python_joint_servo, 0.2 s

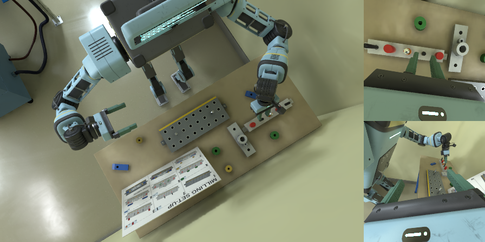R joints 20 55 38 127 -39 84 -70, 311 -297 247, 7 97 -22, 90 3 43, 110. L joints 92 40 -55 104 -125 95 47, 593 217 89, 44 -3 -90, -7 -100 0, 30. Torso joints 413. Base. Camera 558 -179 1199, -12 6 -99, 52 86 -2
right.servo_j([0.350, 0.968, 0.670, 2.210, -0.681, 1.469, -1.216])
right.gripper.move(0.110)
left.servo_j([1.602, 0.693, -0.963, 1.816, -2.175, 1.655, 0.821])
left.gripper.move(0.030)
torso.move(0.413)
base.move(0.000, 0.000, 0.000)

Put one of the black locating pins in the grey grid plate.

left.servo_j([1.559, 0.685, -0.986, 1.777, -2.219, 1.592, 0.804])
